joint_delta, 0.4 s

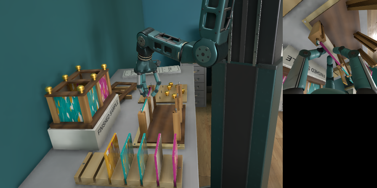R joints 89 1 103 -10 -79 -151, 92 -324 116, 16 18 -97, 43 87 23, 20, tips 0 -19 152, 16 9 152, -15 9 152. Torso joints 833. Base. Camera 747 324 525, -63 -67 -40, -69 72 -11

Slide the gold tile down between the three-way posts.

R500503520501478496505t500498501i502501501m497502501 B500500500
